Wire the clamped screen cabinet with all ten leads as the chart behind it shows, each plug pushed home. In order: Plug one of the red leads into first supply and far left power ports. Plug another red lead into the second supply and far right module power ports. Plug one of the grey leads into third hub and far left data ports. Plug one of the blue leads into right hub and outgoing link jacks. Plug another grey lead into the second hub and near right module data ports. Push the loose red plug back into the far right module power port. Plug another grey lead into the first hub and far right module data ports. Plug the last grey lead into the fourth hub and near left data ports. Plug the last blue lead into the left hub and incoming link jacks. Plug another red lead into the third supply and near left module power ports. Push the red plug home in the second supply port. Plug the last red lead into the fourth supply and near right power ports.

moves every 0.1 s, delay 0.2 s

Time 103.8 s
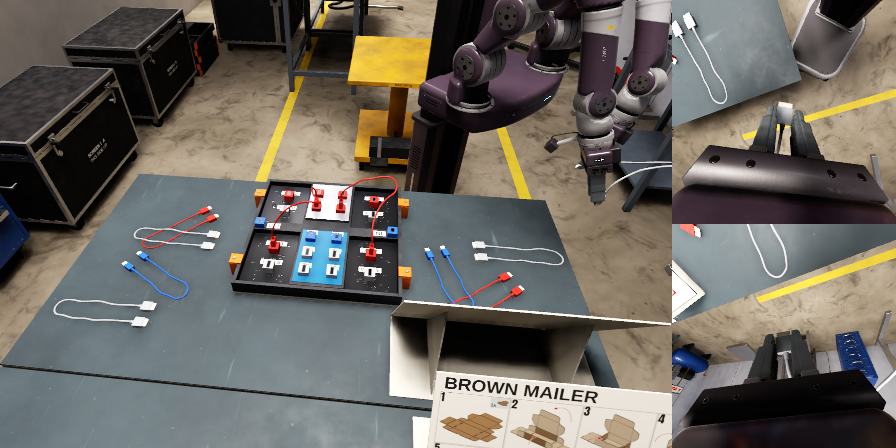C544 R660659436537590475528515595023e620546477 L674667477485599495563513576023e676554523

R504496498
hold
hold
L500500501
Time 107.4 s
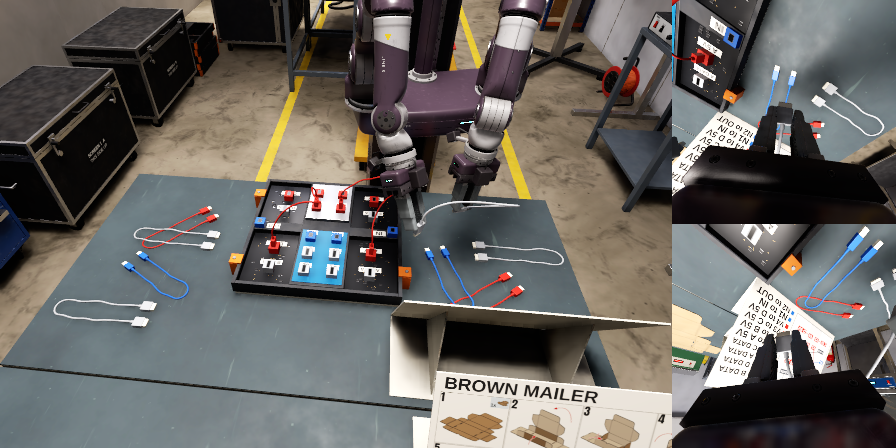C544 R545656407528585456568515572023e526546468 L576667434490599490596512527023e598554481

R498479491493493493500 L488490461480517496500
R492477491493492492500 L482487453477521497500
R483478493493492492500 L476485452475524498500
R474482497495493493500 L472485454475525500500
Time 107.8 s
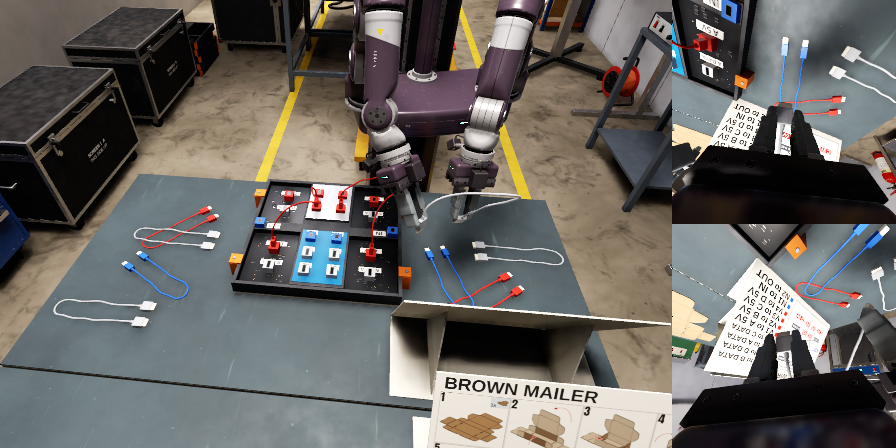C544 R544648403541578452562515577023e522545469 L571663419490594468599511501023e595556480

R467488502497493495500 L468486457476526502500
R464493507498493497500 L466487460477527503500
R462495510499493498500 L465487464479528504500
R460495513500493499500 L464487469480529505500
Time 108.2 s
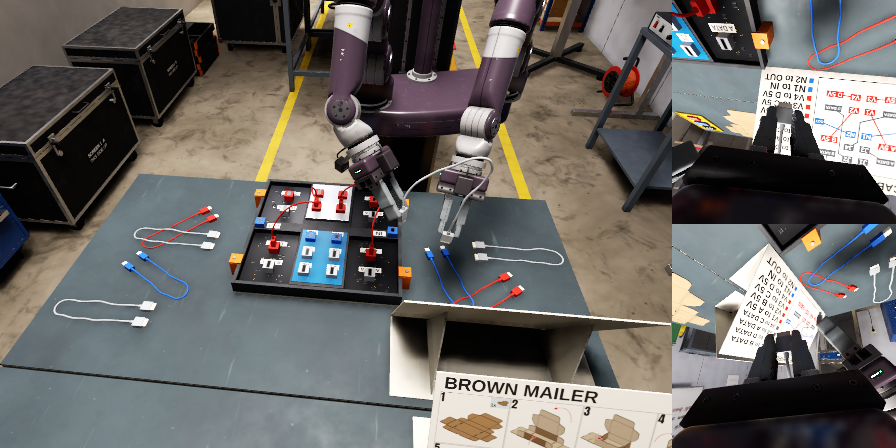C544 R530643404552571453555514582023e511545471 L558659400472579445592505461023e593561475

R459496514500493500500 L464486475482530506500
R459498515500492502500 L466486481484530507500
R459499514500492504500 L469492490488531506500
R461503512501492505500 L474503499492531504500
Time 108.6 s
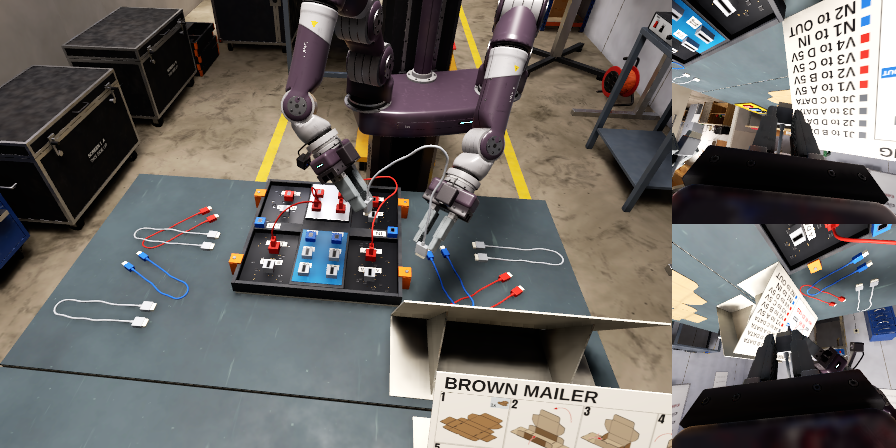C544 R512641409557571459545515588023e500547472 L542654389442561446567497426023e593568467

R467519512503491505500 L481522511497530500500
R476538512505491505500 L488539521502527497500
R488552512507491505500 L492546525504522495500
R498559513509490504500 L494545526505519494500
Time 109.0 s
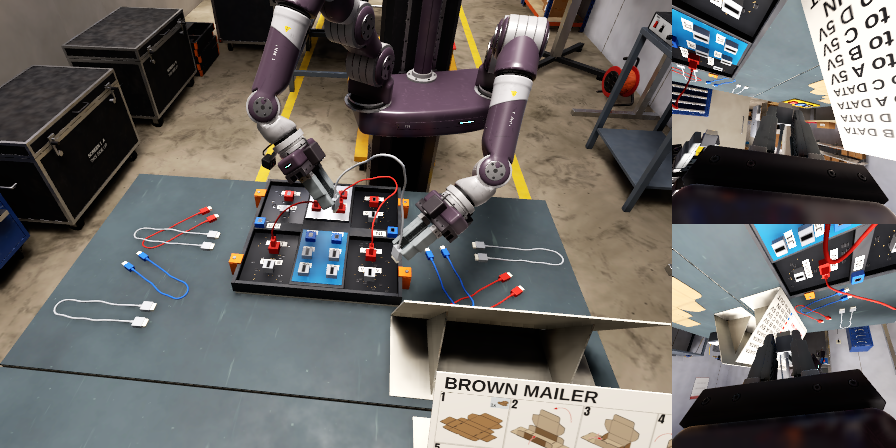C544 R498649414558575469533513594023e491553470 L533662393424559472530494405023e594582458

R507560512508489503500 L493541526504517494500
R511559511507489503500 L491538526503517493500
R511548509505491503500 L491531523502514494500
R510536507503493503500 L492524519501511495500
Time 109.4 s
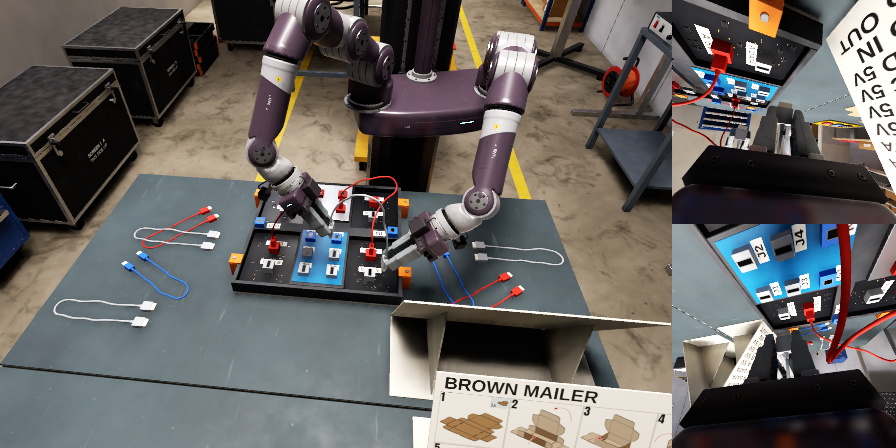C544 R499675419559580488517503599023e486569457 L529681403426567497503498400023e591596455

R507520505501496502500 L495513512500507497500
R504510503500498501500 L499506507
L500500503500501500500
hold
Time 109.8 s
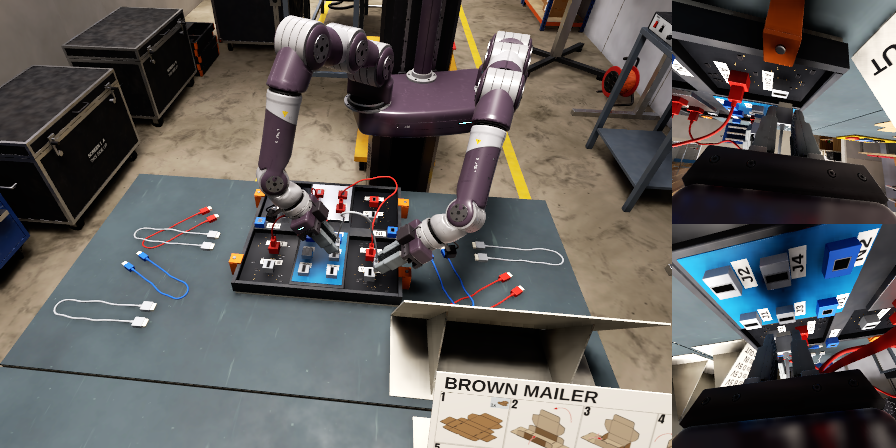C544 R502686421557582495509500600023e486577453 L527688408429570506492500400023e588602455

R501499501
hold
hold
hold
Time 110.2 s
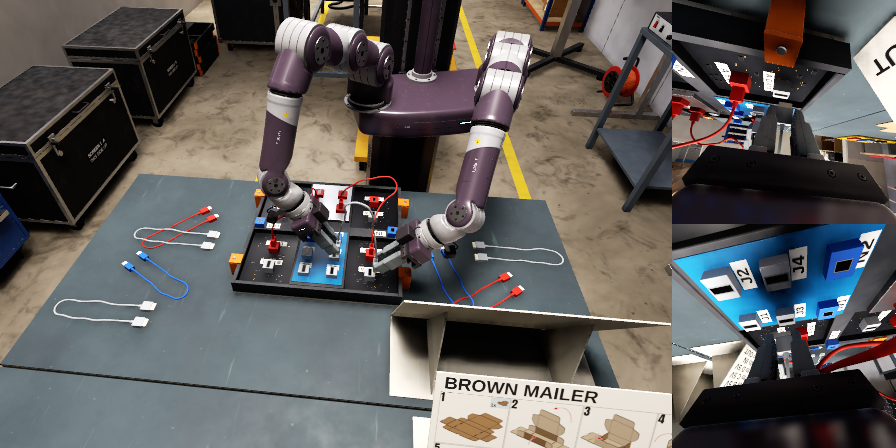C544 R502686421557582495509500600023e486577453 L526688409429570506491500400023e588602455

hold
hold
R501498501
L501498502
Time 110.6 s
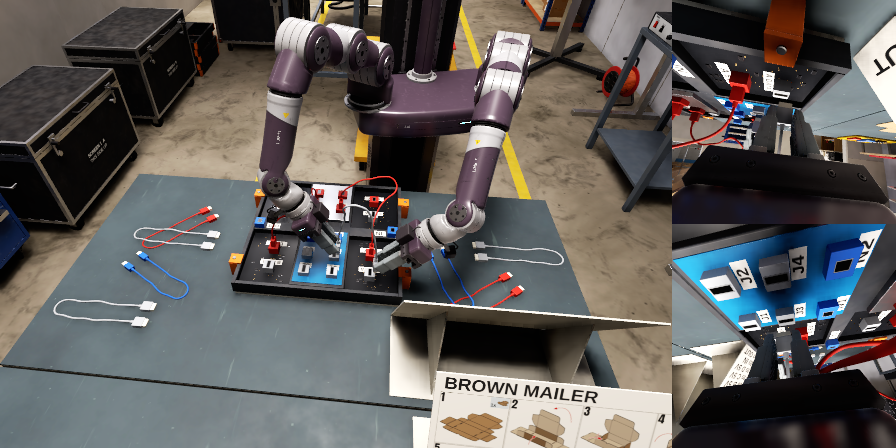C544 R502686421557582495509500600023e486577453 L527688409429570506491500400023e588602455

R501498502
hold
hold
R500499501
R499500502 L500501502
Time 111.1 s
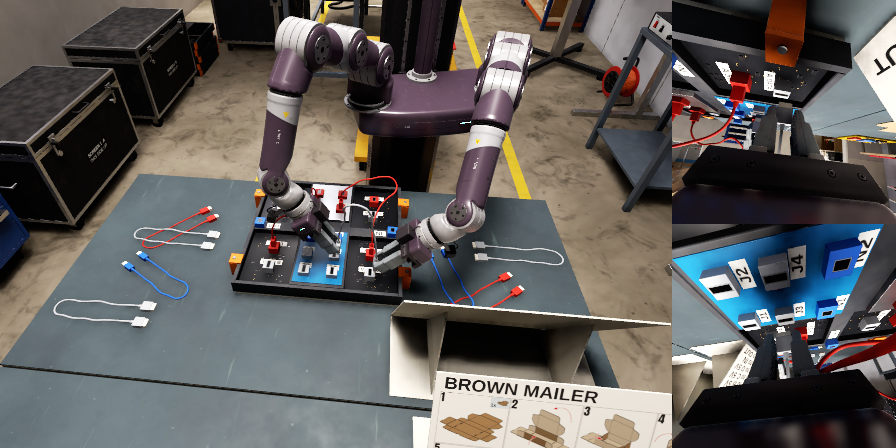C544 R502686421557582495509500600023e486577453 L527688409429570506491500400023e588602455

R498501503 L498502504500501499500
R498501504501499500500 L497503505
R497501504 L497502504
R497502503501500499500 L497502504501500500500
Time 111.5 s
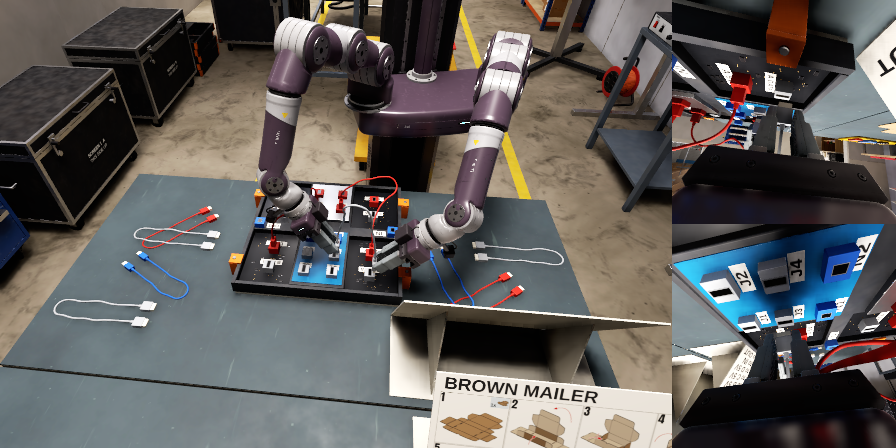C544 R501686422557582495509500600023e485577453 L526689410430571507490500400023e587603455

R498502503 L497502504501501500500
R498502503 L498503503
R499503503 L500503502
R501503502 L501504502
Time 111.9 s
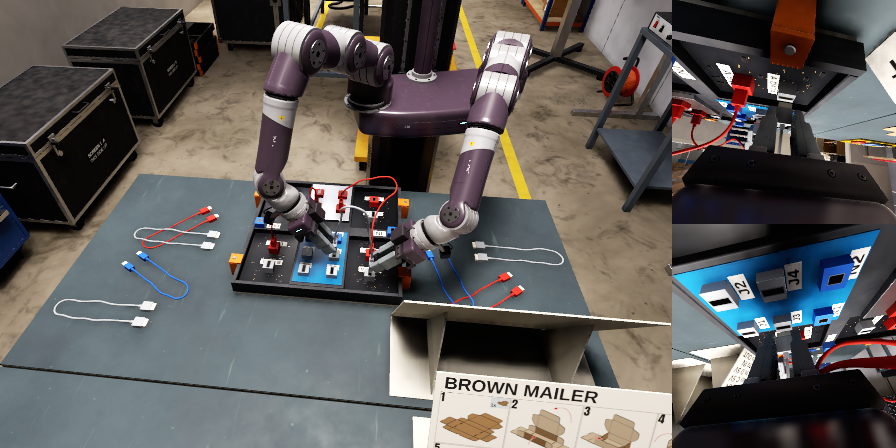C544 R500688423558581496509498600023e484579453 L524690411430571508489501401023e586604455

R501503501 L501503501
R501503501 L501502501
R501503501 L500502501
R500503501 L500503502
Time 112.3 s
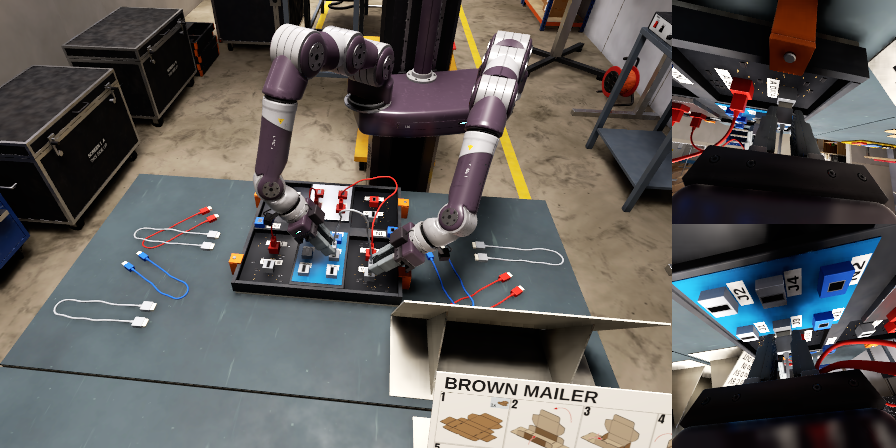C544 R500689423558581496509499600023e483580452 L524692411430571508489501401023e586606455

hold
hold
hold
L501502501
R501503501 L501503501
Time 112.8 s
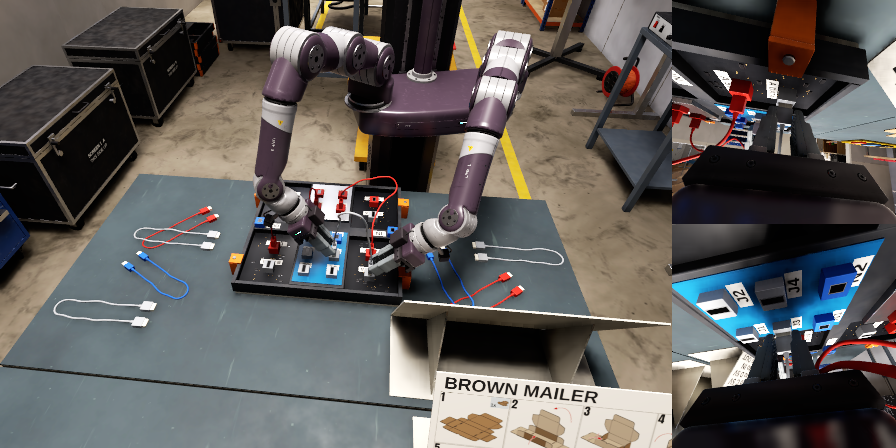C544 R500690423559581496509499600023e483581452 L524693411430571508489501401023e586607455

R501504501 L501504502
R501505501 L500505502
R501506501 L500506502
R501506501 L500507502
